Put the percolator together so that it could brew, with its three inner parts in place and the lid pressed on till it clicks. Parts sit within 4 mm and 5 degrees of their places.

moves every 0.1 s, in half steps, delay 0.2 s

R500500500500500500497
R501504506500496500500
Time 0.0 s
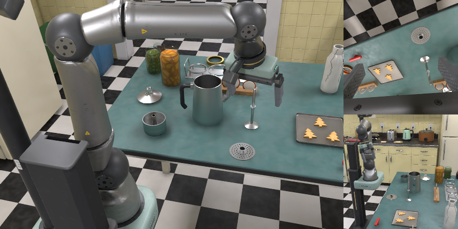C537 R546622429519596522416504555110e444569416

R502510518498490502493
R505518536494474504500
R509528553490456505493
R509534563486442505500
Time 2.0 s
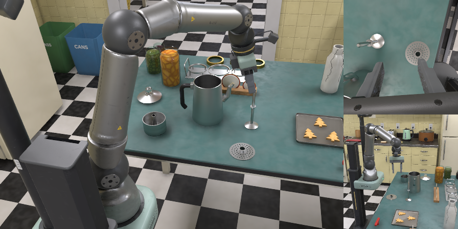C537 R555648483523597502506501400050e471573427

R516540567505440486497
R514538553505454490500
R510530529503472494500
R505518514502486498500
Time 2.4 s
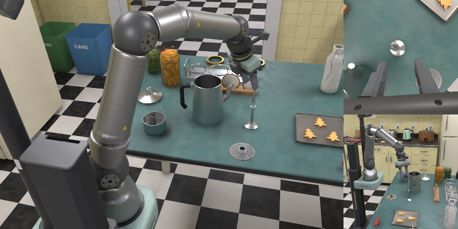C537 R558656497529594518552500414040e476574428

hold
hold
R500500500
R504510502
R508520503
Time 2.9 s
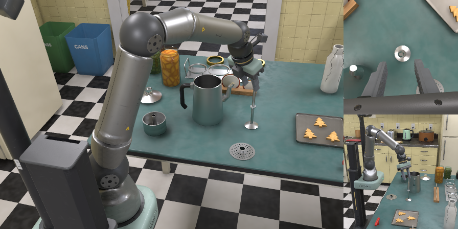C537 R559659500529593522560500420040e479576429

R513532507
R515540511
R513540509
R511532507
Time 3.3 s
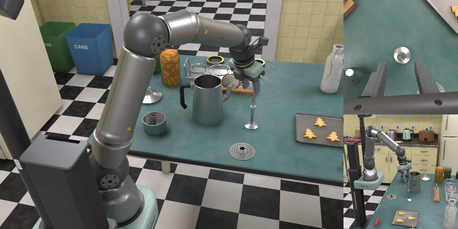C537 R561663501529593522560500420040e482577430

R508524505
R506516503
R502508502
hold
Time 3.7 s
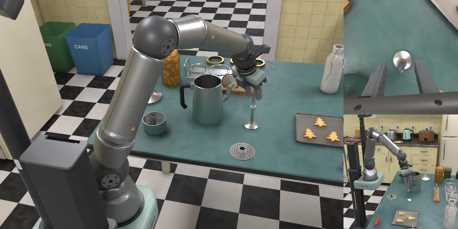C537 R563671503529593522560500420040e487580433

hold
R500500500500500500460
hold
hold
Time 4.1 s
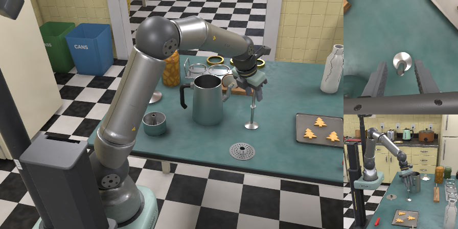C537 R564672503529593522560500420040e488580433

hold
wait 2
R500488500
R500472500500498500500
R498446500500496500500
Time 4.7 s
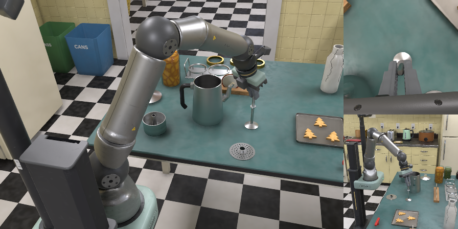C537 R564672503529593522560500420009e488580433

R498424500500494500500
R496408502500494500500
R494402504500492500500e481490484
R490400505500490500500
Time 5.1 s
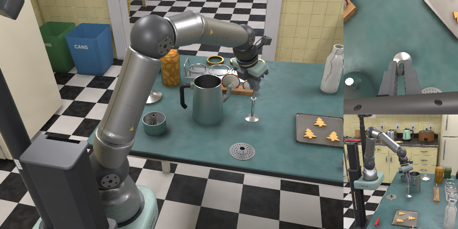C537 R563661503528593522562500421009e484578431

R486400505500490500500
R481400512500488500500
R475404512500488500500
R465410517500488500500
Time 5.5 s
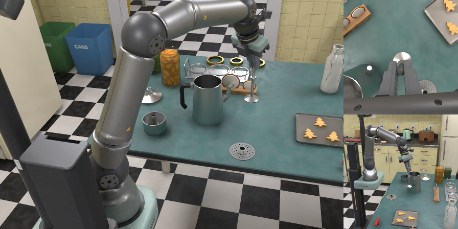C537 R561639504527593524567500426009e480576429

R450418524500488500500
R432442532500490500500
R419468537500490500500
R413492539500490500500
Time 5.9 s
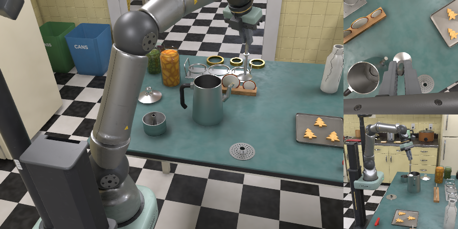C537 R553619508524593526574500432009e475574429

R413510539500490500500
R421528537500492500500
R432538530500494502500
R455534520
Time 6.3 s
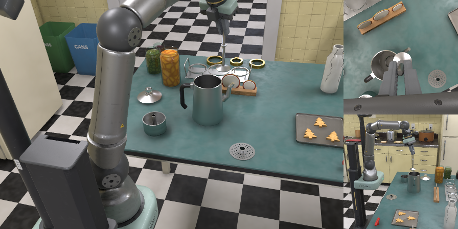C537 R534616516523593528579500438009e466572429

R477524510500498500500
R490512503
hold
R500500500
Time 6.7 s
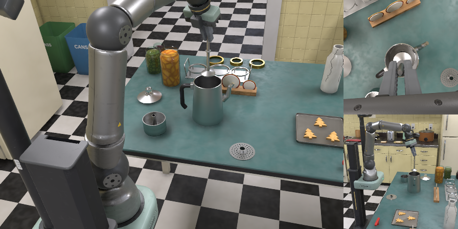C537 R524623521521593529580500441009e462571428

hold
R500502500
R500512500
R500526500
R502548502
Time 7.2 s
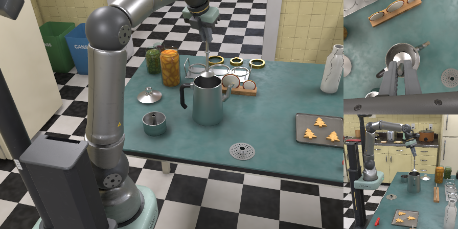C537 R523623521521593529581500441009e462571428

R502568500
R500580500
R500584500
R500584500e522506502
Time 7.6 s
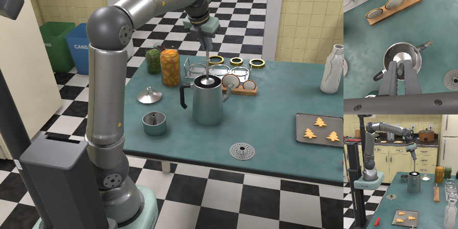C537 R524633521521593529581500441009e462571428

R500584500
R500580498
R498576500
R500558500
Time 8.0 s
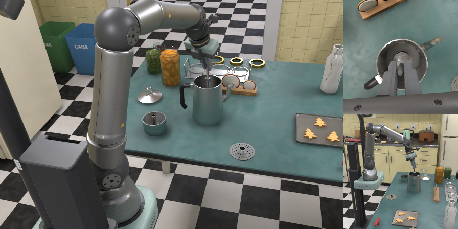C537 R524652521521593529580500441009e467572430

R500540500
R500530500
R500524498
R500522500
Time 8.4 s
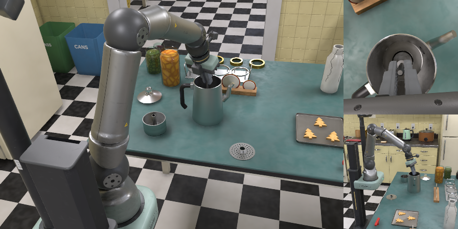C537 R524665521521593529581500441009e471574432

R500518500500500500525
R500512500
hold
hold
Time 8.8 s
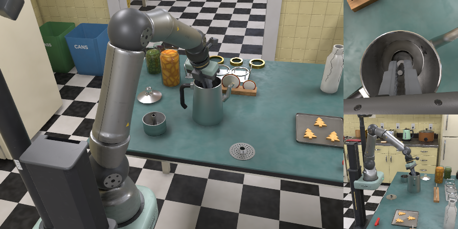C537 R524671521521593529581500441013e473574433

hold
hold
R498486498
R498472496
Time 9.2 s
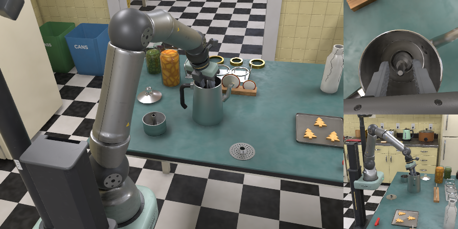C537 R524671521521593529581500441034e473575434

R493450493
R489436491
R471440484500496500500
R450460476500492502500
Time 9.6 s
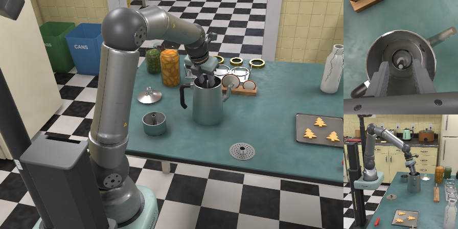C537 R523663520521593529581500441034e469573431

R427482470500488502500
R411500465498486500503
R405514466498484500500
R403522466498482502500
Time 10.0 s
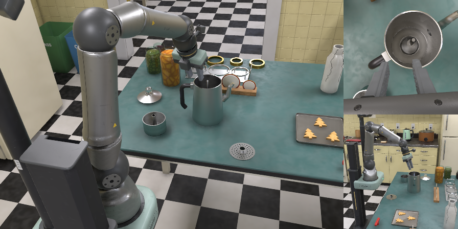C537 R510656514519593530585500447035e456570425

R405528468498480502500
R407536470498480500500
R411546471498480500500e450504478
R420556475498482502503e467504485
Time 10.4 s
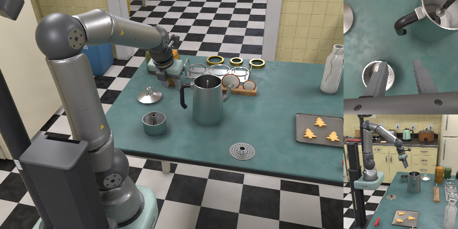C537 R489661506514594532591500459037e438569419

R436566481498486502500
R453568490498488502500
R472552496
R486534499500496500500
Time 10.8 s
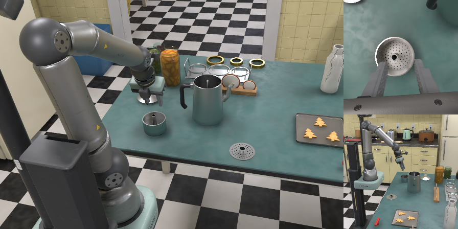C537 R473674501510594532596500471040e431570415

R496516500
R500504500
hold
hold
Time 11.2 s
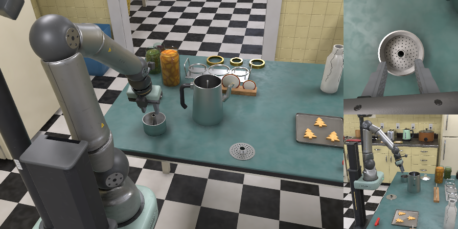C537 R470681501509594532596500473040e435570417

R502510504
R503524508
R505540514
R505550516
R505548516
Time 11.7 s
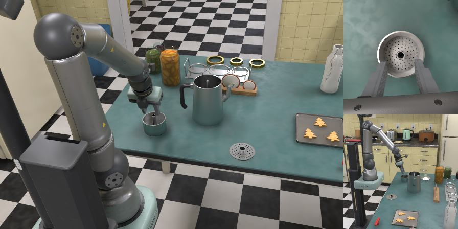C537 R470683502509594532596500473040e438569419

R503538514
R501526510
R501520508
hold
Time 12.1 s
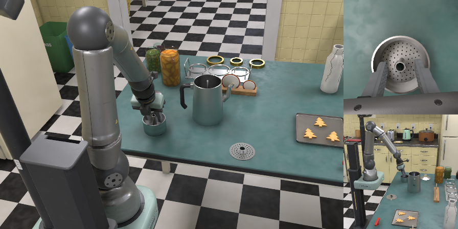C537 R471693505509594532596500473040e454570428

hold
hold
R502502500500500500460
hold
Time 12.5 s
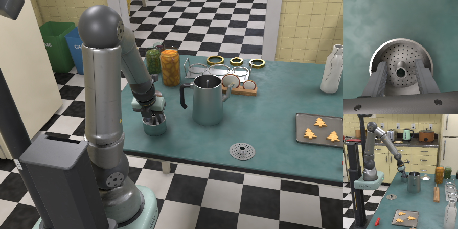C537 R471695506509594532596500473040e457571430

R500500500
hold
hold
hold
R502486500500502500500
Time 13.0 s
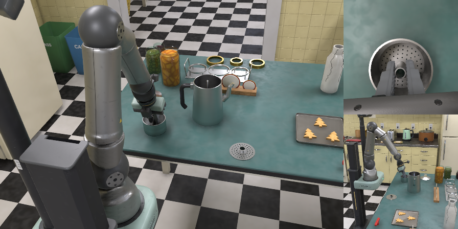C537 R472696506509594532596500473015e457571430

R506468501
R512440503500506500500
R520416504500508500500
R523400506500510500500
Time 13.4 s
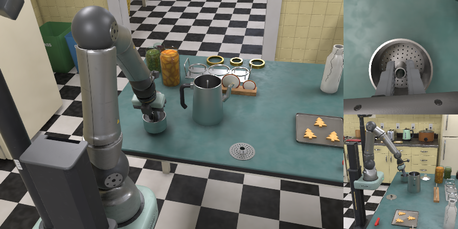C537 R473691506509594532596500472016e454570428

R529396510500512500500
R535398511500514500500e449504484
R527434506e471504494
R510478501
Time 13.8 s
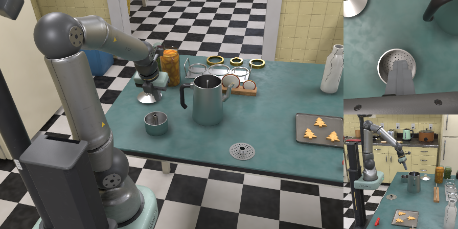C537 R478669508512594531593500464000e437569420

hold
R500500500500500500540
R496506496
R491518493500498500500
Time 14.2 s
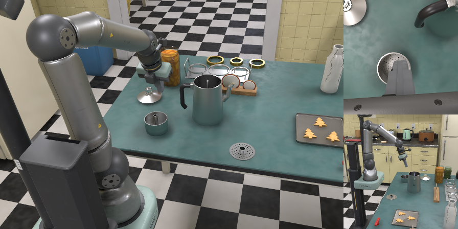C537 R481663509513594531592500462000e433570419

R478536482500494500500
R465554469500490500500
R461564467500488500500
R470570476500488500500
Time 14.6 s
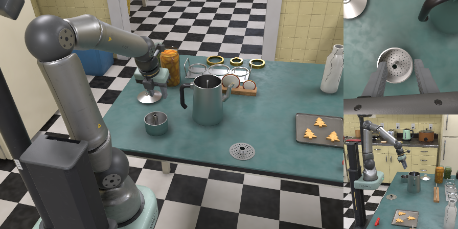C537 R477669506512594531593500464040e432570418

R486572495498492500500
R499570510
R505560518
R505548518
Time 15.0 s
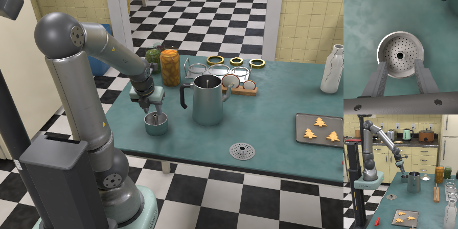C537 R472684502510595531596500471040e437569420

R503536516
R501528512
R501516506
R500506502
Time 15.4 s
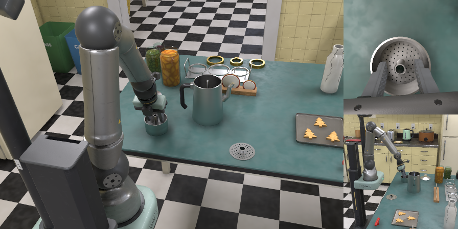C537 R473694506509595531596500471040e456570428

hold
R500500500500500500460
hold
hold
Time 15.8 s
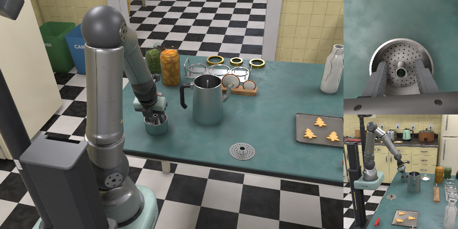C537 R473696506510595531596500471040e459571430

hold
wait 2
R502486500
R502466500500502500500
R504442498500504500500
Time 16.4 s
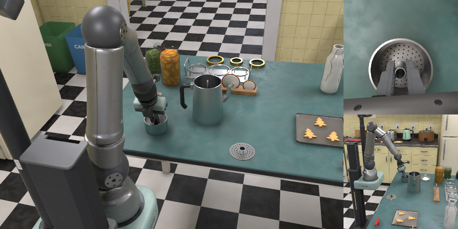C537 R473696506509595531596500471015e459571430

R506424499500506500500
R508408503500510500500
R512396505500512500500e397508470
R523394506500512500500e424510480
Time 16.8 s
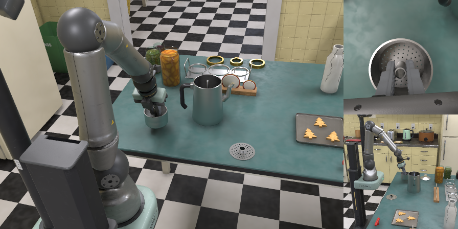C537 R474684506511594531595500468015e444569424

R535396509500514500500e455508490
R549404514500514500500e490502501
R564414519500514500500e519496512
R582434523500516500500
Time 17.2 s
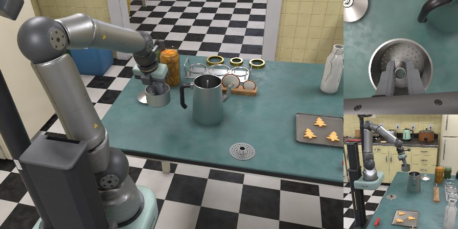C537 R479661508513595530591500459015e427571419

R597456526500516500500
R603474530500514500500
R605484531500512500500
R601496530502512498500
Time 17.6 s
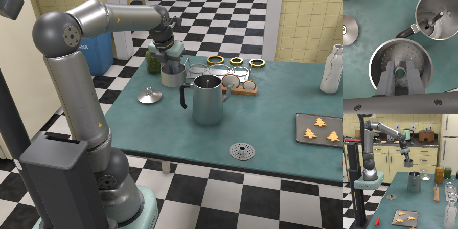C537 R496646513516595528586500449015e438570423

R593508526502510498500
R568514520
R543516512500504500500
R518510504
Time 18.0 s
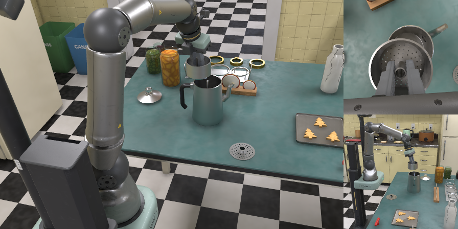C537 R518644519519595526581500442015e464571426

hold
hold
hold
R498512502
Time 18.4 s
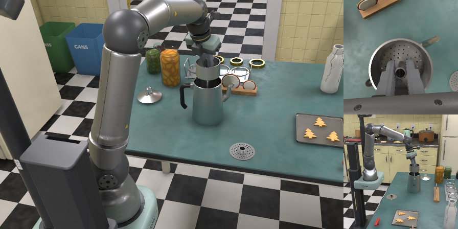C537 R524647521520595526580500440015e471573427

R498524500
R500528500
R500528500
R500526500
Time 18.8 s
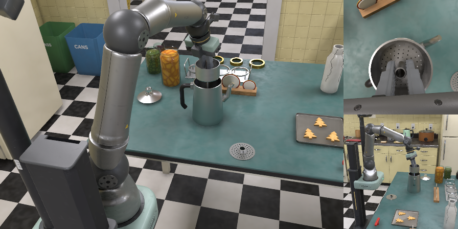C537 R524650521520595526580500440015e471573428

R500524500
R500528500
R500538500
R498546500
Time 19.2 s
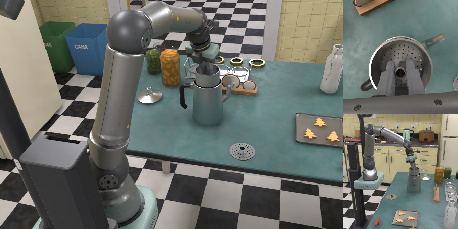C537 R524655521520595526580500440015e473574428

R500548500
R500544500e522508504
R500534500
R500526498
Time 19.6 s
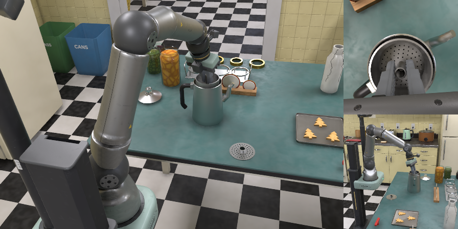C537 R524665521520595526580500440015e476575430

R500518500500500500519
R500510500
hold
hold
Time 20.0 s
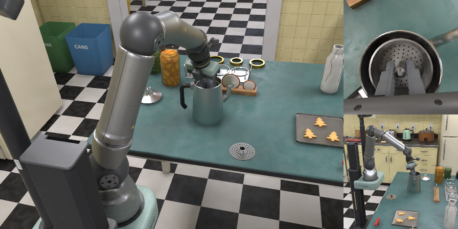C537 R524671521520595526580500440029e479576431

hold
hold
R498488498
R498472496
R495450492
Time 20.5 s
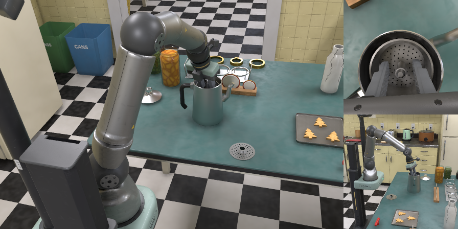C537 R524672521520595526580500440034e480576431

R495434488
R502438472500504500500
R510456453500508500504
R524478430500512500500
